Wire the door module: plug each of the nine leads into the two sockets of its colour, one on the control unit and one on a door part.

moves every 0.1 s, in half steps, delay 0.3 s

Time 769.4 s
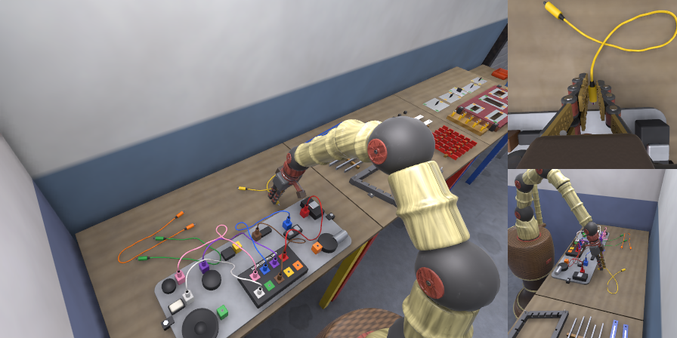C545 R538721434484596522581500559013e576579348

hold
R503500498
R505506496
R507514492
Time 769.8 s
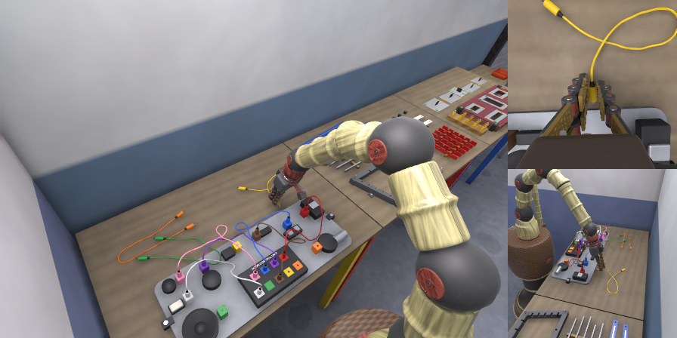C545 R538721434484596522581500559013e577580348

R509516488
R510510487
R510502487
R510496487
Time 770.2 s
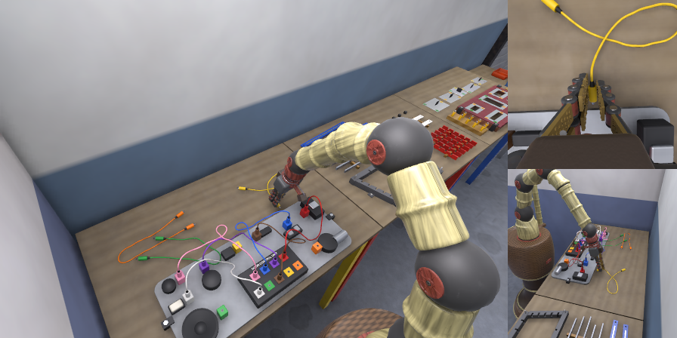C545 R539724433484596522581500559013e576580349

R510490487
R512488486
R512488483
R512488486
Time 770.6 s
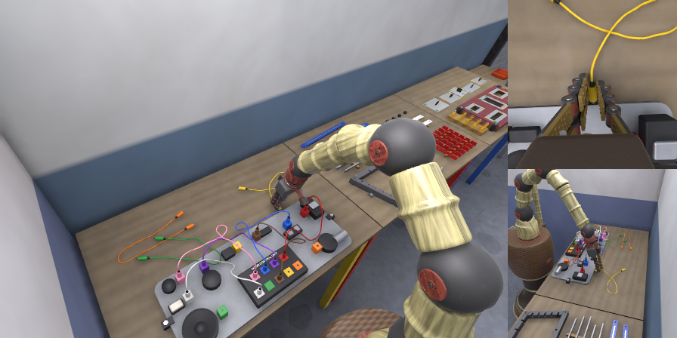C545 R541724431484596523581500559014e577580348

R512490486
R512494486
R512496486
R510500487
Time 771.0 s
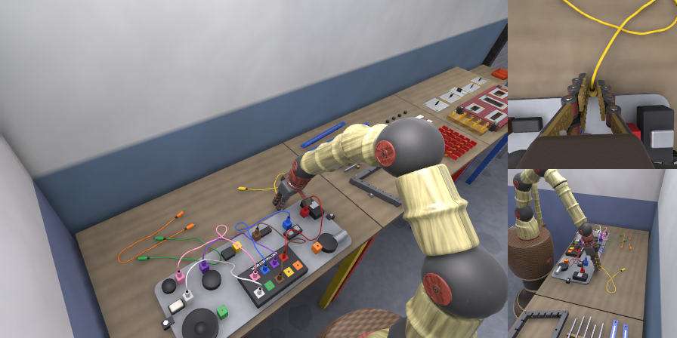C545 R543722428484596523581500559014e578578345

R507498492500500500493
R503484495
R500462500
R495428504
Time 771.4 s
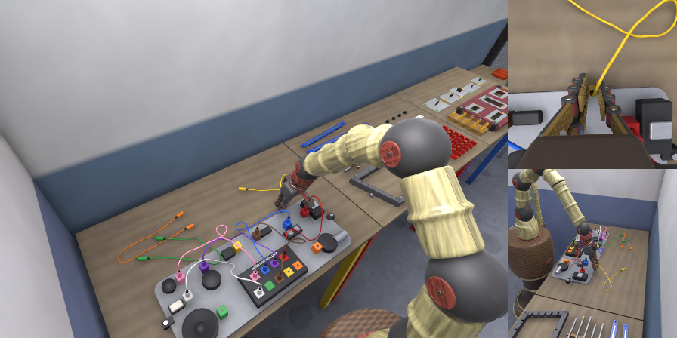C545 R544722426483596523581500559014e580577343

R491404502
R484392490499500498500
R476394473
R459406454496500498500
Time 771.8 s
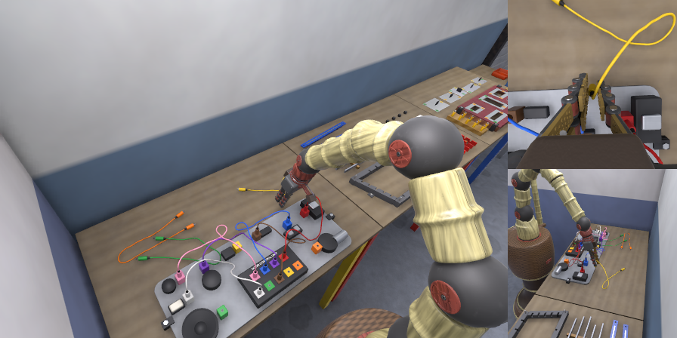C545 R544711426484596523581500559013e581573339

R443424438
R434448425495498497500
R427468417493498498500
R423484415493500498500
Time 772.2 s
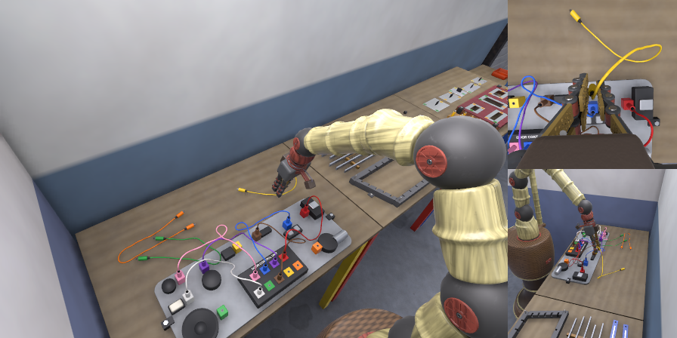C545 R537690419485596521581500559013e583564326

R422498414494500499500
R422512414494500499500
R426526416494500499500
R436548425494500499500
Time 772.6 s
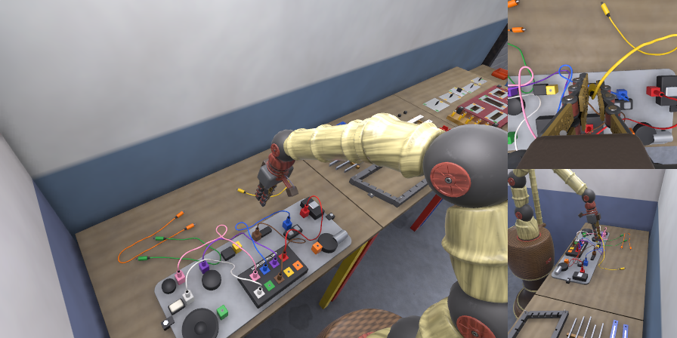C545 R521685401488598518581499559013e580560316

R446562438
R466560460496498501500
R483544478
R495524491498500501500
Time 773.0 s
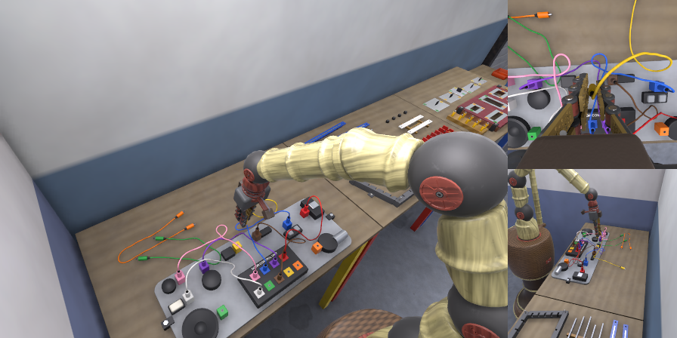C545 R506692384490598516581499559013e574561313

hold
hold
hold
R502502499499500498500
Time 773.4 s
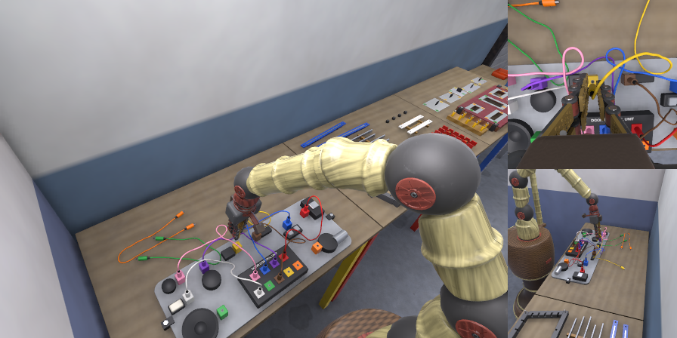C545 R502701380490598514581500559013e569564316

R500508500495500497500
R500514503489500493500
R499518506485500491500
R498520504487500493500
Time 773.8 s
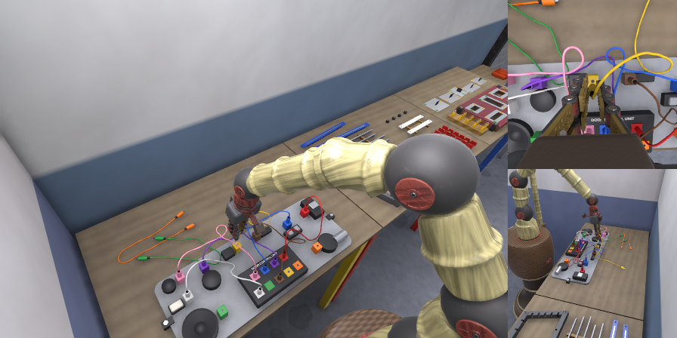C545 R502701380490599513581500559013e568564316

R501522502489500493500
R502522499
R503520498
R503518498
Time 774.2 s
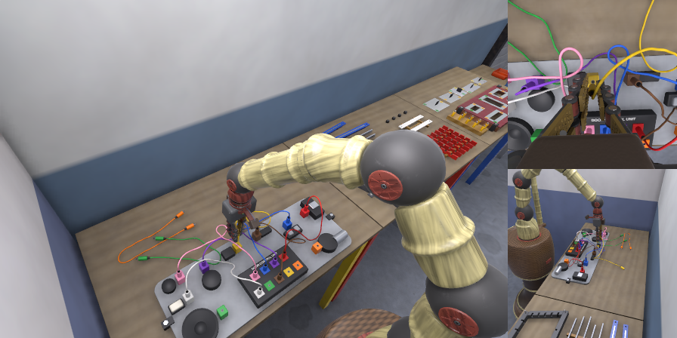C545 R501706381497600503581501559013e563568322

R503516498
R502514499
R502514499
R503516498
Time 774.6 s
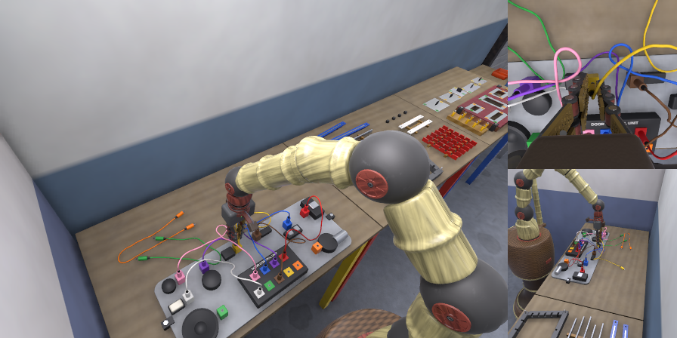C545 R501711381498600502581500559013e560571325

R503520498
R503522498
R503522498
hold
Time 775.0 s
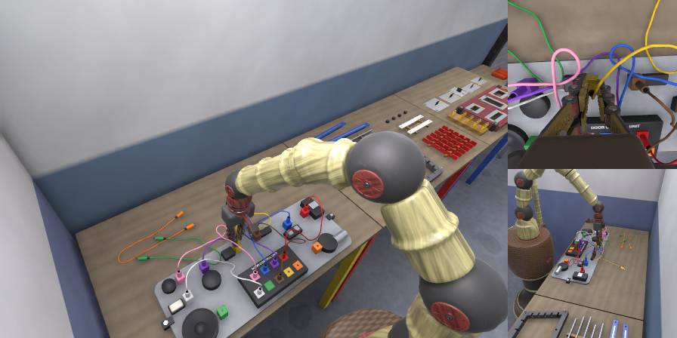C545 R501713381498600502581500559013e559572326

hold
hold
R502508499
R500500500500500500510
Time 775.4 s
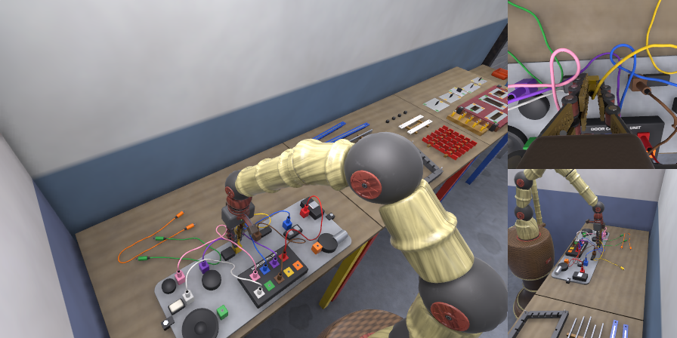C545 R501714381498600502581500559013e558573327

R500498500
Re495492507
hold
R504496499501500502500
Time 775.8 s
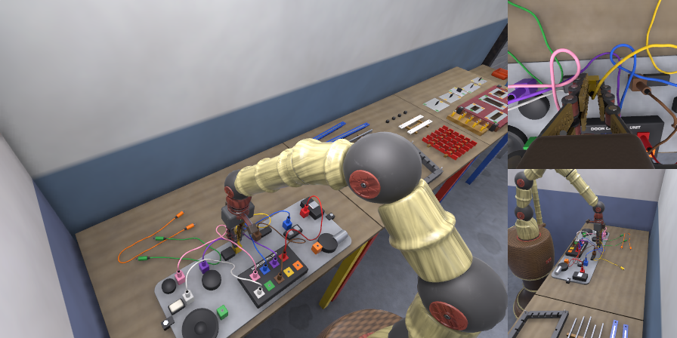C545 R501714381499600502581500559013e558573327

hold
R505494496501500502500
R507492492507500505500
R510488487516500510500
